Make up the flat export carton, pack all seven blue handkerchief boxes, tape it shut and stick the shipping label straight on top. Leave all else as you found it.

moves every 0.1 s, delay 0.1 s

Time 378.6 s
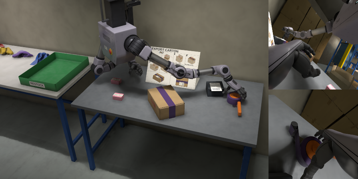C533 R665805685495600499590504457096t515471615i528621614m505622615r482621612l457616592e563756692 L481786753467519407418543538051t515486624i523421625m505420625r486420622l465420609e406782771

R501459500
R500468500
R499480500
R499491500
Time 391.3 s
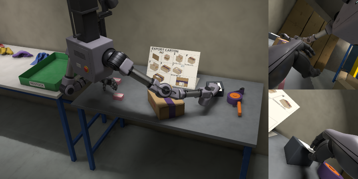C533 R631801697544564563537423553016t515532624i522564625m505562625r489540566l473538560e532756634 L434786699492519402411543515051t515486624i523421625m505420625r486420622l465420609e358782697

Rt500504500i500496500m500495500
Rt500504500i500496500m500495500
Rt500504500i500495500m500495500
Rt500504500i500495500m500499500
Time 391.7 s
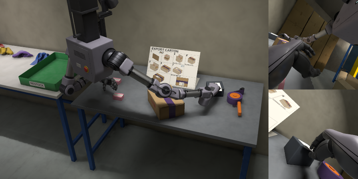C533 R631801697544564563537423553006t515536624i521559625m505556626r489540566l473538560e531756634 L434786699492519402411543515051t515486624i523421625m505420625r486420622l465420609e358782697

Rt500505500i500499500
Rt500506499
Rt500505498i500496498m500496498
R500500500t500507497i499493498m500493497r500500498l500500498
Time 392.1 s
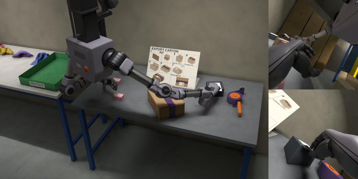C533 R630801696544564563537423553004t515539625i521559626m505557626r489540566l473538560e531756634 L434786699492519402411543515051t515486624i523421625m505420625r486420622l465420609e358782697

R500498499i499492498r500500497
R499495496t501507498l500500497
R498490493t501508498m500494498r500500497
R497485490t501509497i500494498r500500497l500500498
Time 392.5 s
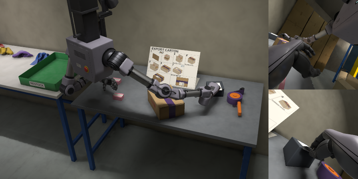C533 R630798696544564563537423553000t515541624i521555625m505553625r489540563l473538557e530757631 L435785700492519402411543515051t515486624i523421625m505420625r486420622l465420609e358782697

R496479488t501508497l500500498
R496474490t500505498i500496499m500498499r500500497l500500498
R495469491l500500498
R495468491r500501497l500501498
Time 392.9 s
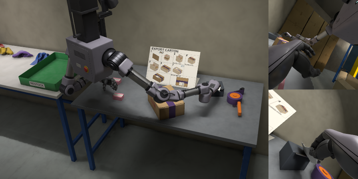C533 R629790692544565563537424553000t515542623i521554625m505552625r489540559l473538554e528757623 L434785699492519402411543515051t515486624i523421625m505420625r486420622l465420609e358782697

R496473492l500501498
R497481494
R498489497r500501499l500501499
hold
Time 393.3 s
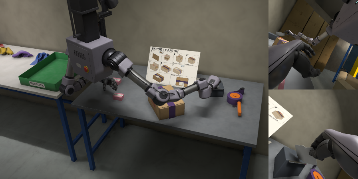C533 R627780689544565563537424553000t515541624i521554625m505552625r488541557l473539552e527754613 L435786699492519402411543515051t515486624i523421625m505420625r486420622l465420609e358782697

Rt501506498m500497499r500501499l500501499
Rr500501499l500501499
Ri500496498
Rt501507498 Lt513494501i501491500m500497501
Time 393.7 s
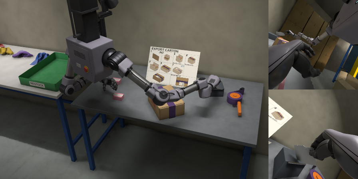C533 R627779689544564563537424553000t515541624i521554625m505552625r488542556l472540551e527753612 L434786699492519402411543515051t515486624i523421625m505420625r486420622l465420609e358782697

Lt538475495i502475497m500482503r499490501l499497500
Lt552452480i505452485m500459499r497471499l497488497
Lt539436463i505450476m500443486r496455490l494473488
Lt503434456i504468480m500453480r495452479l492465479
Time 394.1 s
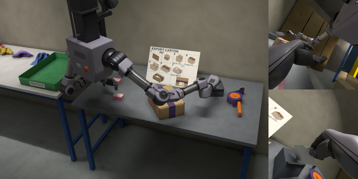C533 R627779689544564563537424553000t515542624i521554625m505552625r488543556l472540551e527753612 L434785699492519402411543515050t571442606i528374612m505379624r484391621l462406606e358782697

Lt485455469i502486488l494475483
Lt484478486i501493492m500489491l497489491
Lt494494497m500492493r499492493l499494494
R499499501 Lt497498499m500494494r499495495
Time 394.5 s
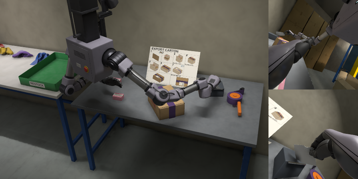C533 R627779689544564563537424553000t515542624i521554625m505552625r488543556l472540551e527753612 L434786699492519402411543515028t558397575i530358598m505350606r480358601l456381588e358782697

R497495505501499500500 L502502503501500500500i500499499
R495490512502497501500 L504503508503500499500r500498497
R491481523503494501500 L508506515506501498500r500497497
R486473534504492502500t500507497 L511508520508501498500r500497497
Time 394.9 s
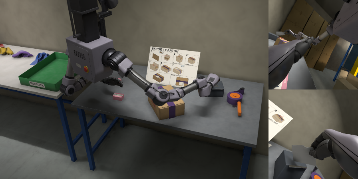C533 R625776693540563566535423553000t515542624i521554625m505552625r488543556l472540551e527754613 L436787702492523403411543517030t556396575i530357597m505347602r480356599l456378585e359783700

R483466540505491502500t500508497i500495498 L513509524510501498500
R481464542505490502500 L513509527511501498500r500498498
R480464542505490502500m500496498 L514508528511501497500
R479464542505490502500t501508497 L514507529511501497500
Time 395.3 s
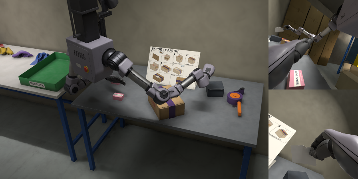C533 R618763708530560574531421552000t515542623i521553625m505552625r488543556l472540551e527755617 L440791712491535407413542524030t556396575i530357597m505347602r480354597l456378585e363786708

R478462542505489501500 L515505530511501498500
R478463541504489501500 L515504530511500498500r500501501
R478463541504490501500 L515503531512500498500
R477463540504490501500 L515501532512500497500r500501501
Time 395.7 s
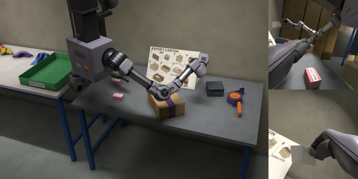C533 R608748725518556581525418551000t515542623i521553625m505552625r488543556l472540551e529757628 L446793724492549413414541531030t556396575i530357597m505347602r480354597l456378585e370789721

R476462540504489501500 L515500533511500498500
R476463539504489501500 L515498533511499498500
R474463539503489500500 L515496535512499498500
R471466540503489500500 L515494538512499497500
